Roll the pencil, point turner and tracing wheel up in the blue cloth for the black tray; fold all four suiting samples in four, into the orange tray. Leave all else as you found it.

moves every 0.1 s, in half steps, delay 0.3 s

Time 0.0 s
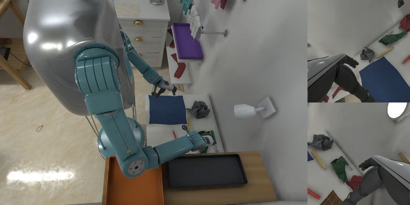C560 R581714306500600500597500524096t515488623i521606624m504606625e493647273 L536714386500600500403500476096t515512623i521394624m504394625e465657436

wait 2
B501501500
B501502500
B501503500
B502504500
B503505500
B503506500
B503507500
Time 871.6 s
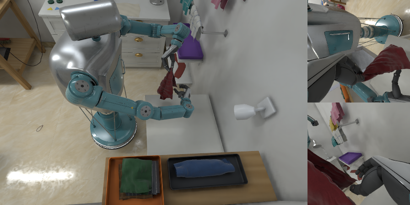C560 R559722407447543573581500559034t515522624i521571626m504572626e500683340 L540680408529564429595474515000t516457624i520447626m505453626e516676492

R487510515e493510494
R489510514e493510494
R493504510e497506497
R497502503
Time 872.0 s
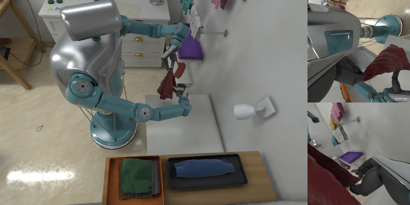C560 R556724410446542573581500559034t515522624i521571626m504572626e499685338 L540680408529565429595474515000t516457624i520447626m505453626e516677492

hold
hold
hold
hold
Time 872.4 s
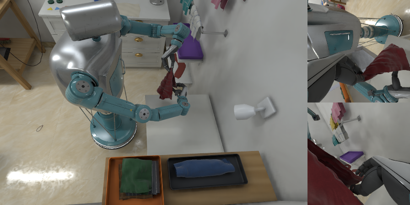C560 R555725411446542573581500559034t515522624i521571626m504572626e498686337 L540680408529564429595474515000t516457624i520447626m505453626e516677492

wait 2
Rt500506500i500494500m500494500
R497500499
Rt500506500i500494500m500494500
R497500497t500505500i500494500m500494500
R496498500t500504500i500494500m500494500
Rt500504500i500494500m500494500
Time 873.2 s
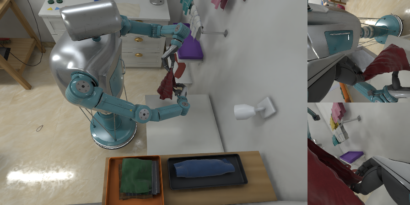C560 R555725411446542573581500559023t515528624i521565626m504566626e498686337 L540680408529565429595474515000t516457624i520447626m505453626e516677492

R497500499t500505500i500494500m500494500
Rt500505500i500494500m500494500
Rt500505500i500494500m500494500
Rt500505500i500493500m500494500
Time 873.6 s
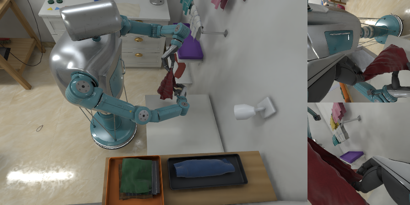C560 R554724411446542573581500559011t515533624i521558626m504559626e497687335 L540680408529564429595474515000t516457624i520447626m505453626e516677492

Rt500505500i500493499m500494499
Rt500505500i500493498m500494499
Rt500506499m500494499
Rt500508499
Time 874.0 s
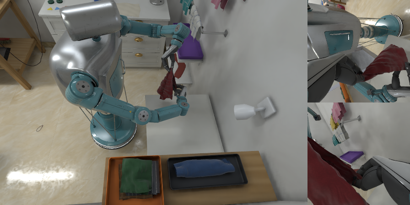C560 R554724411446542573581500559000t515538625i521552626m504552626e497687335 L540680408529565429595474515000t516457624i520447626m505453626e516677492

Rt500508498m500499499
Rt501514495i499491497m500497498
Rt502520492i498486494m501494496
Rt502521492
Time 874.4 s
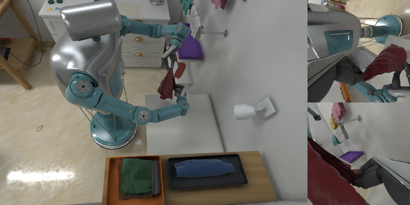C560 R554724411446542573581500559000t515539626i522551626m504549626e497687335 L540680408529565429595474515000t516457624i520447626m505453626e516677492

Rt502520492i497486494
hold
hold
hold
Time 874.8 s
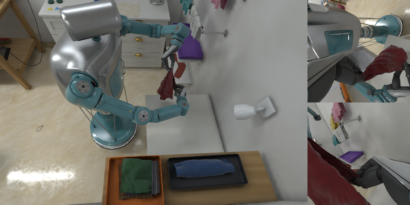C560 R554724411446542573581500559000t515541625i522551626m505548625e497687335 L540680408529565429595474515000t516457624i520447626m505453626e516677492

hold
hold
hold
hold
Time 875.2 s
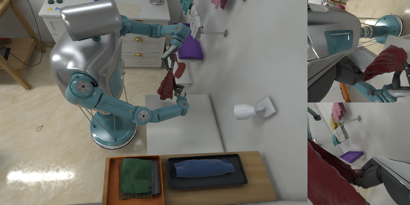C560 R554724411446542573581500559000t514541625i519551626m505548625e497687335 L540680408529565429595474515000t516457624i520447626m505453626e516677492

hold
R502500499 L500500500499500498500
R505498496497502499500 L503504497501498487500
R508498492497506497500 L508510494500494476500
R510498489495506498500 L510512493500492470500
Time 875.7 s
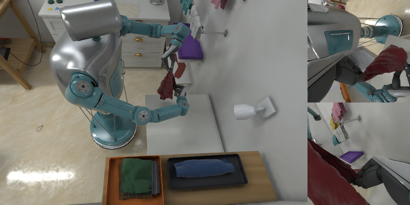C560 R554724411446542573581500559000t514541625i519551626m505548625e497687335 L540680408529564429595473515000t516457624i520447626m505453626e516677492

R510498489496506500500 L508512494501494467500
R510496489496506500500 L509512496501496467500
R510496489495506498500 L510512493499496468500
R510496489495506498500 L510512493497496469500
